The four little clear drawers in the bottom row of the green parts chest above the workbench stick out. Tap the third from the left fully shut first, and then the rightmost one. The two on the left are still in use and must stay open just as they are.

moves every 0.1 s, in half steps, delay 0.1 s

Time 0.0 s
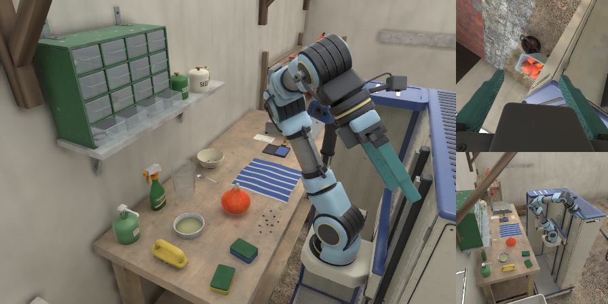C530 R573578350551573455519542589080e542578456

hold
R489498500501504502500
R470498500499508504500
R445496501499514509500
R420494503498520513500
R405494507500524517500
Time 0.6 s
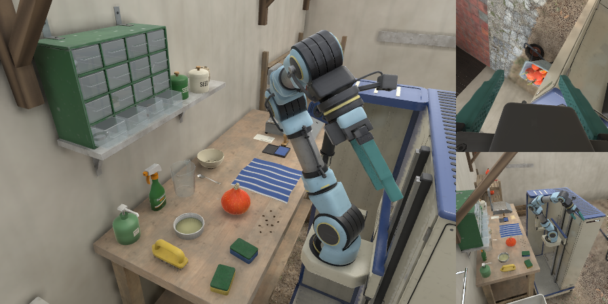C530 R562578350541576450525544586080e544578458

R393492511502528518500
R388490515502530518500e503500503
R386490520502530516500e490506502
R385492522504528516500e497500499
R388490525504528516500e511492494
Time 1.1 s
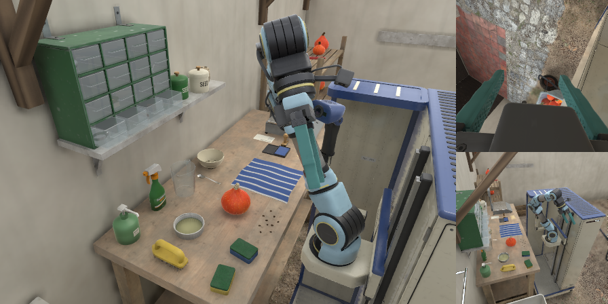C530 R531576355515581444540547579080e545578459

R389490527506528517500e514490493
R390490531506528517500e512488487
R391490533505528515500e512490485
R390490537505528515500e508490482
R393490539507528514500e503490480
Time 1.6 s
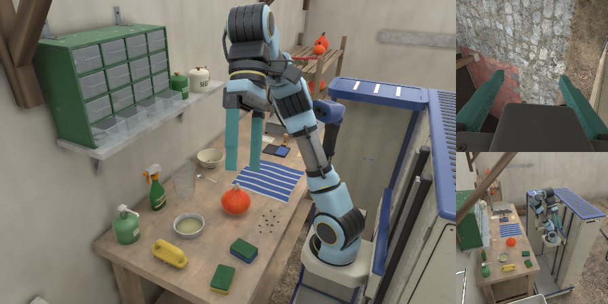C530 R501573363490584447553550569080e547575455

R394490542507526514500
R395490544508526516500
R395490546508526516500
R397492550510526516500
R398494554510526516489
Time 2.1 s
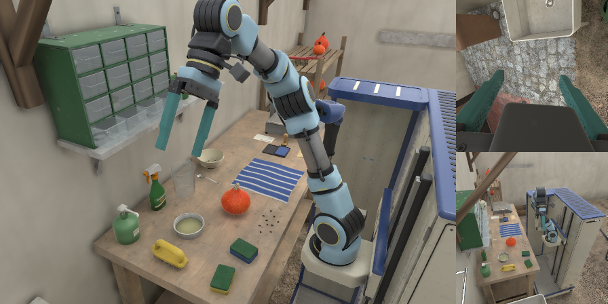C530 R472571376467585459562552559080e546573448

R400494557512526517500
R403496562515524518480
R408498569517522517500e476508481
R413500576519522517485e474510488
R419504582521520518500e481508494
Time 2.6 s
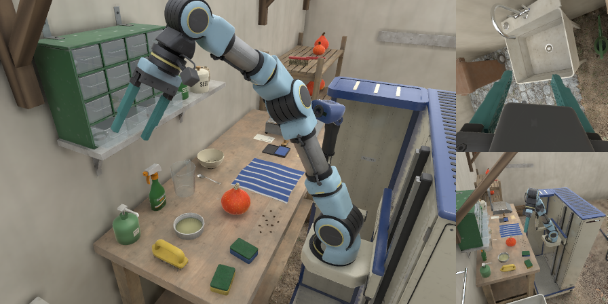C530 R446571394448583480566554552048e540574442

R430506589525518516486e492504501
R445512601529516515500e502502510
R459516604530512513486e514498522
R476520611531508510500e529496532
R493524611532502506486e539492537
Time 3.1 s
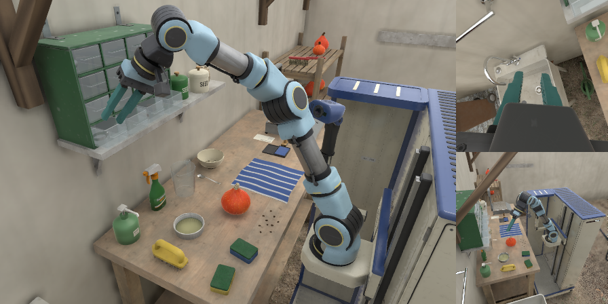C530 R432575421437577508566548558023e542574446

R508526610533498503500e550490539
R519528606530496500500e557490541
R519522576521498499500e550488520
R510510535e533482486
Re521480465
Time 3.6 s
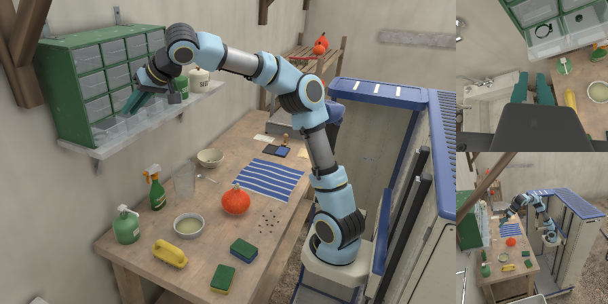C530 R435581443436573523565535568011e554571452

R500498500500500500500e517482460
Re515484460
Re512486462
Re511488464
Re509490465
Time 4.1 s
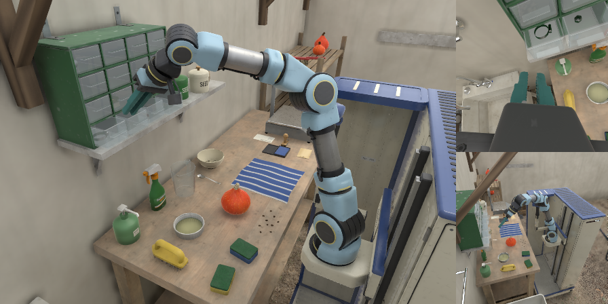C530 R435581443436573523564535568011e558567442

Re507492468
Re506494470
R509506524506498498489
R525520563516494496500e537488478
R536530593522490496500e551484465
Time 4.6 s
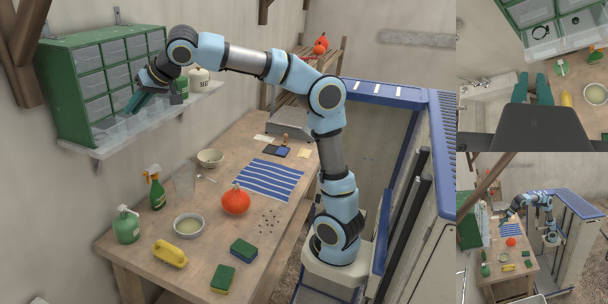C530 R437583449436573526563530571002e563565435

R542530598521488494500e547486460
R546530598521488493500e537490467
R547528596519488493500e531494474
R550528597519486493500
R549528595519486493500
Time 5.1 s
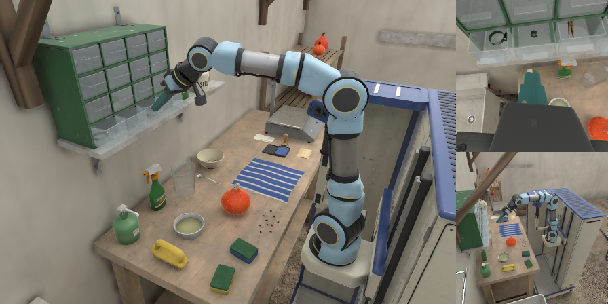C530 R449591475436570531555513583000e573562427

R548526591517488494500
R542522574512488493500
R534518558511490494500
R524512542507492495500
R515506524504496499500
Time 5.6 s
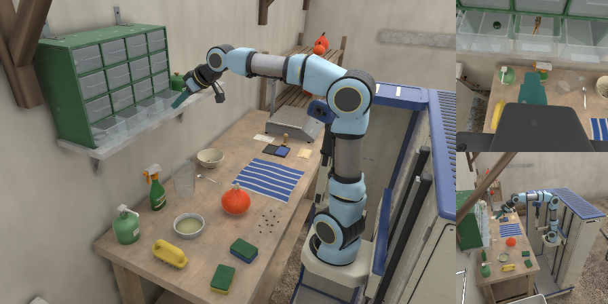C530 R459597494436570533546501589000e576562427

hold
hold
hold
R483504506
R462508514
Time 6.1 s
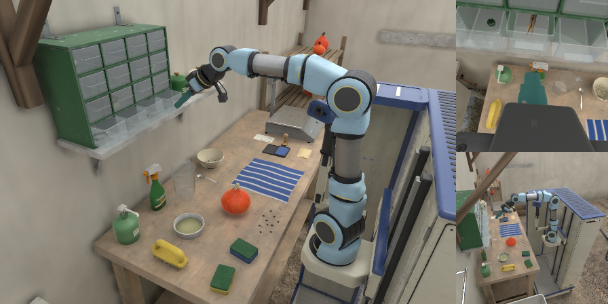C530 R458597495436570533546500589000e575562428

R445512520501502502500
R439510524503502503500
R441506525503500503500
R449502525501500504500
R457500522
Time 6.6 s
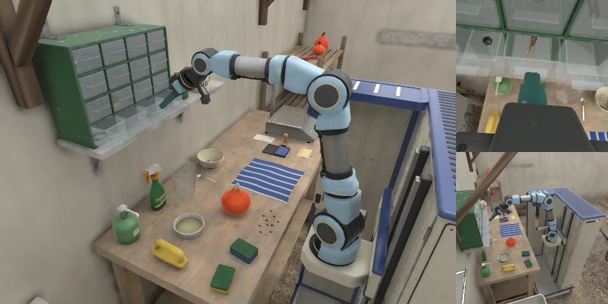C530 R443600501435568534547500588000e564565439

R463498522501500504500
R465498521
R468498518
R475498513501500502500
R484498508
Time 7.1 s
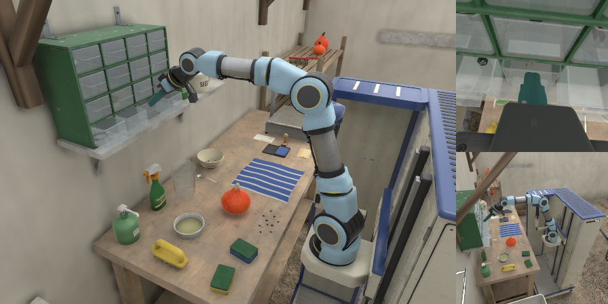C530 R434600506434567535547500588000e556569446

R493498505
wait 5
R502498499
hold
hold
hold
R516498492
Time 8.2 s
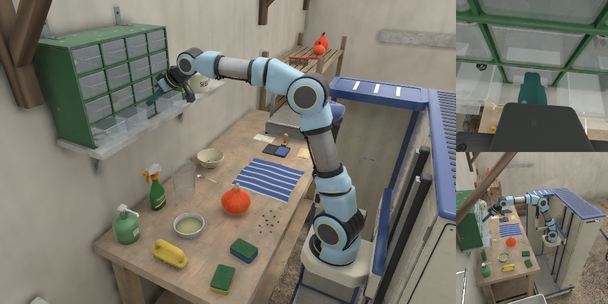C530 R433600507434566535547500588000e556569446

R534498483
R558496477499500498500
R574498480499500496500
R583498494499500496500
R583500517499500496500
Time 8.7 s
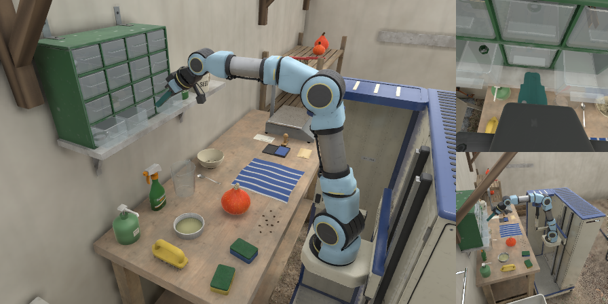C530 R446600503435567535547500588000e568564437

R568500541e520494480
R551500558e504500499
R529500562e492504518
R514498563e482506528
R492498548e474508528
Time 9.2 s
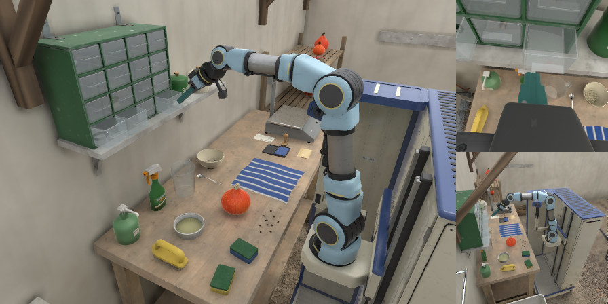C530 R460600516435568534547500588000e569564437

R474500535501502502500
R466500525
R465498521501500502500
R464498519
R464500519501500504500
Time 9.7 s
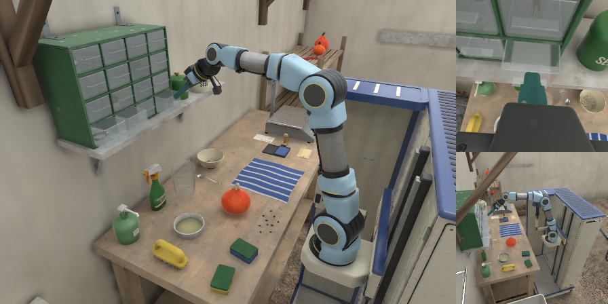C530 R452600524435568534547500588000e561567445

R468498518
R471498515
R477498513
R486498507503500501500
R495498504
